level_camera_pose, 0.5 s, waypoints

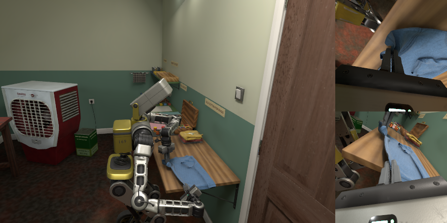R 128 790 1010, -20 11 97, 70 -68 22, 4. L 16 759 1236, 6 100 -6, 76 -1 66, 5. Base. Camera 1570, 1 31 95, 100 -3 0
R532698503480511597570432522004 L504690559506600494576499566005 B500500500

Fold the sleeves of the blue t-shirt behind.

R535695503476514596586457527006 L511683562504600495585500552006
